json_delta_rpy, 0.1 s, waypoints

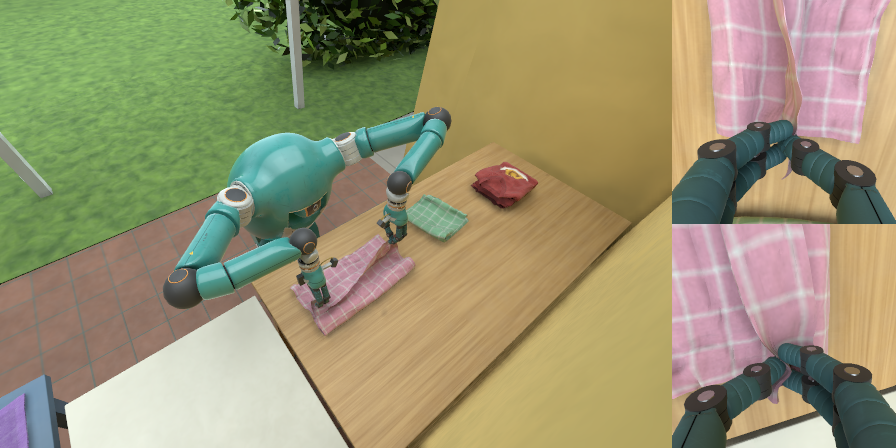R 448 -172 878, 29 -1 -96, 95 -9 29, 0, tips 0 -7 146, 12 3 147, -12 4 147. L 429 162 897, 14 -3 -99, -99 -1 -14, 0, tips 0 4 146, 12 -1 146, -12 -4 147. Base. Camera 811 -430 1763, -49 42 -76, 63 77 2

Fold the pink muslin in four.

{"right": {"position": {"x": -7.0, "y": -0.1, "z": -4.4}, "rotation": {"roll": -0.3, "pitch": -0.4, "yaw": 0.0}, "thumb": {"thumb_x": 0.0, "thumb_y": 19.7, "thumb_z": -10.4}, "index": {"index_x": 0.0, "index_y": -16.8, "index_z": -8.7}, "middle": {"middle_x": 0.0, "middle_y": -14.6, "middle_z": -7.4}}, "left": {"position": {"x": -6.3, "y": 1.2, "z": -5.1}, "rotation": {"roll": -0.1, "pitch": 0.1, "yaw": 0.0}, "grip": 0.01, "thumb": {"thumb_x": 0.0, "thumb_y": -19.9, "thumb_z": -11.3}, "index": {"index_x": 0.0, "index_y": 13.6, "index_z": -6.8}, "middle": {"middle_x": 0.0, "middle_y": 17.0, "middle_z": -8.6}}, "base": {"forward": -0.2, "left": -0.3, "turn_left": 0.0}}
